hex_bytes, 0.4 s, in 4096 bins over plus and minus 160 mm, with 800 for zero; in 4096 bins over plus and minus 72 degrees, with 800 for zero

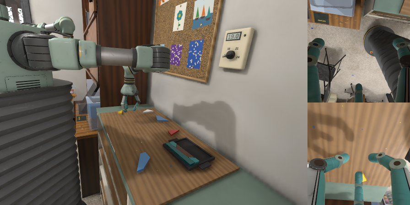R -126 294 810, 0 100 0, -100 0 -7, 45, tips 0 -31 147, 27 16 146, -26 15 147. L -543 78 980, 0 100 0, 91 0 -41, 142, tips 0 82 147, 71 -41 147, -71 -41 147. Base. Camera 374, 2 29 96, 100 -8 0

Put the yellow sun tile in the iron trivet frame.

53A9E18148067F877FAE28008008008008008008008008008027F6802800800800000800800800800800800800800800800800800
